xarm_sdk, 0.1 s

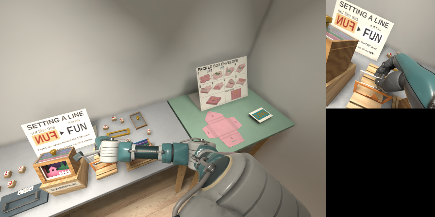R 562 -113 117, 20 24 -95, 91 -41 9, 0, tips 15 41 124, 24 54 125, 6 54 125, -10 41 58, -22 41 52. Base. Camera 108 -63 776, 47 -51 -72, -74 -68 0
arm.set_servo_cartesian([561.7, -113.4, 116.9, 174.6, -17.5, 67.3])
arm.set_gripper_position(0)
arm.move_thumb(14.9, 41.1, 124.3)
arm.move_index(24.2, 53.8, 125.5)
arm.move_middle(6.5, 54.2, 124.6)
arm.move_ring(-9.9, 41.4, 57.6)
arm.move_little(-21.6, 40.5, 52.5)
base.move(0.0, 0.0, 0.0)

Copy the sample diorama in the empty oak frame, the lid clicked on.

arm.set_servo_cartesian([560.4, -114.1, 159.9, 174.7, -17.5, 67.4])
arm.move_thumb(15.9, 49.9, 121.3)
arm.move_index(23.2, 49.2, 124.0)
arm.move_middle(6.1, 50.3, 122.9)
arm.move_ring(-9.9, 42.3, 55.7)
arm.move_little(-21.6, 41.4, 50.6)
base.move(0.0, 0.1, 0.0)
